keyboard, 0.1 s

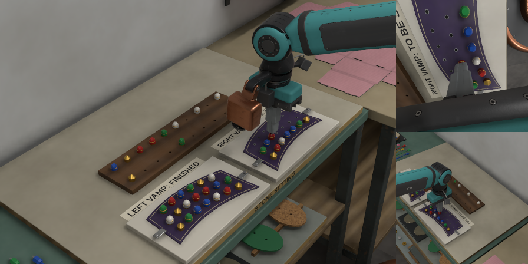R 148 780 1092, 0 100 0, 77 0 -64, 0. Camera 1648, -2 59 81, 100 3 0

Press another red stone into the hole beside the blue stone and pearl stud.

> a1 f2
